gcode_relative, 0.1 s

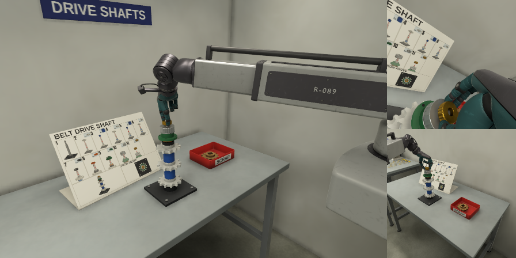R 670 313 305, -2 -11 -99, 95 -30 1, 28, tips 15 27 121, 24 70 123, 7 71 123, -8 29 64, -17 31 56. Base. Camera -82 680 560, 79 -51 -33, -55 -84 -1

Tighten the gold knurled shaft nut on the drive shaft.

G91 G1 X0.4 Y0.0 Z-0.1 A0.1 B-0.2 C-11.3 S13.6
